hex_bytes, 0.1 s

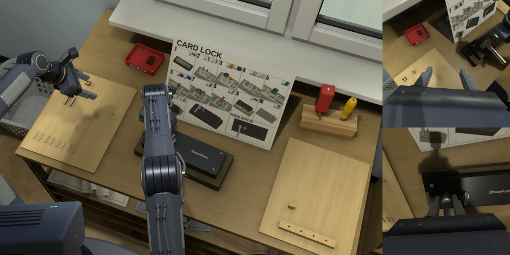R -95 1301 713, 0 100 0, 91 0 -42, 29. L -319 1185 817, 52 82 23, 40 0 -91, 68. Base. Camera 1413, 1 87 49, 100 -1 0

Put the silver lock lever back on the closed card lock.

8008008008008008008AD80080080080080080060A800800800
